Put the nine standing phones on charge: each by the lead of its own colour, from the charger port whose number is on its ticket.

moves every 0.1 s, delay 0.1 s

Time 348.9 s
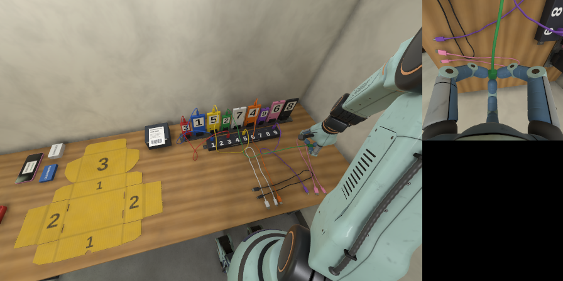C554 R599642350506598518521481596016t500484632i514508632m486508632e563516291

R466484528510465497500
R466484528510465496500
R465484528511465495500
R466484529512466493500
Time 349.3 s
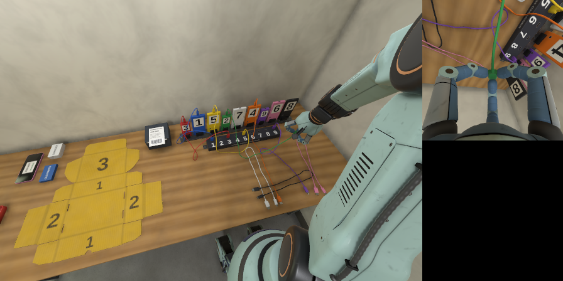C554 R582634364498594535463466587016t500484632i514508632m486508632e557514288

R466484528512467492500
R465484528512467491500
R465485528513467489500
R465485529513468488500
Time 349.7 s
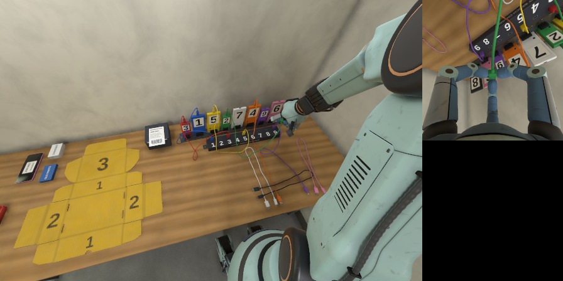C554 R567627377491587549423463552016t500484632i514508632m486508632e553513287

R468485527513471488500
R473487523511476489500
R480490516508483492500
R489494509504490496500
